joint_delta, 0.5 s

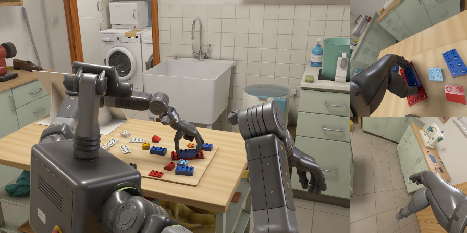R joints 146 89 -78 122 95 -111 42, 331 -407 232, 0 0 -100, 98 -20 0, 96, tips 15 -12 123, 21 106 124, 4 106 125, -13 107 122, -28 104 102. L joints 124 50 -112 102 93 -48 15, 565 180 40, 1 3 -100, -80 60 1, 57, tips 16 -11 125, 24 -83 125, 6 -83 125, -10 -43 56, -22 -41 51. Torso joints 167. Base. Camera -296 -776 687, 60 71 -36, 76 -65 -3

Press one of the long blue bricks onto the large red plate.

R500499500499499501500500 L487500496500486512505486t504453485i498526495m499526493r500500500l501500500 B500500500
